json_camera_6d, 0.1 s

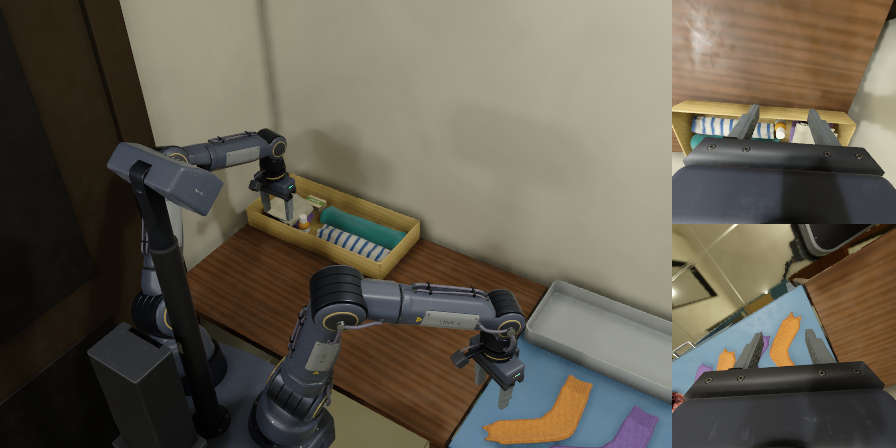R 314 336 1402, 6 78 63, -50 -52 69, 60. L -162 -35 1958, 5 78 63, -82 -33 47, 70. Base. Camera 1376, -5 -78 -63
{"right": {"position": [0.314, 0.336, 1.402], "rotation": [-0.863, 0.353, -0.361, -0.502, -0.521, 0.690], "gripper": 0.060}, "left": {"position": [-0.162, -0.035, 1.958], "rotation": [-0.571, 0.534, -0.623, -0.820, -0.328, 0.469], "gripper": 0.070}, "base": [0.000, 0.000, 0.000]}

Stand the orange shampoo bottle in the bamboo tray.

{"right": {"position": [0.314, 0.336, 1.402], "rotation": [-0.863, 0.353, -0.361, -0.502, -0.522, 0.690], "gripper": 0.060}, "left": {"position": [-0.184, -0.018, 1.930], "rotation": [-0.571, 0.531, -0.626, -0.820, -0.328, 0.470], "gripper": 0.070}, "base": [0.000, 0.000, 0.000]}
